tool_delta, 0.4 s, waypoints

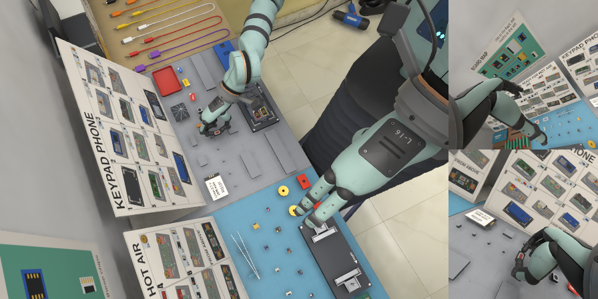R -30 765 324, 10 95 -29, -94 0 -34, 8, tips 14 24 91, 15 52 92, 5 36 58. L 118 336 83, 0 100 0, 71 0 70, 81, tips 13 10 103, 18 -89 104, 3 -90 105. Base. Camera 799, -1 94 34, 100 1 0

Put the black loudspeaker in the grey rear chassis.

R447415478502500494492t500503499i500497499m500500500 L500500500500500500500
